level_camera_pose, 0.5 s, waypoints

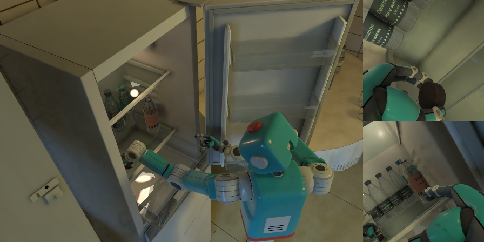R 11 909 818, -98 -4 -21, -20 -8 98, 63, tips 10 -8 81, 16 69 82, 4 70 83, -7 26 44, -14 25 40. L -303 998 789, 0 100 0, 91 0 -42, 25, tips 10 -12 82, 16 -46 83, 4 -47 82, -7 -26 39, -14 -26 35. Camera 2143, -5 69 72, 100 7 0
R503727454402496479480492598063t500500500i500500500m500500500r500500500l500500500 L424749447500600500591500458025t500500500i500500500m500500500r500500500l500500500

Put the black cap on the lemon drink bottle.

R503727455i499500500r500500501l501500500 L429742448496600497584502445010t501489498i499508498m500506498r500500499
